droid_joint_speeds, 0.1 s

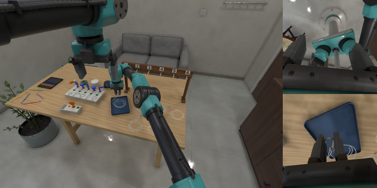R joints 7 73 26 160 -80 -154, 848 -259 84, -1 0 -100, -49 -87 0, 18. L joints -53 26 83 -12 88 25, 439 -93 514, 0 0 -100, -51 -86 0, 94. Camera 46 -40 732, 69 -36 -63, -47 -88 0

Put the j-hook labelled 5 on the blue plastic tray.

[0.05, 0.09, 0.10, -0.02, 0.19, -0.05, 0.89, 0.00, 0.00, 0.00, 0.00, 0.00, 0.00, 0.00]
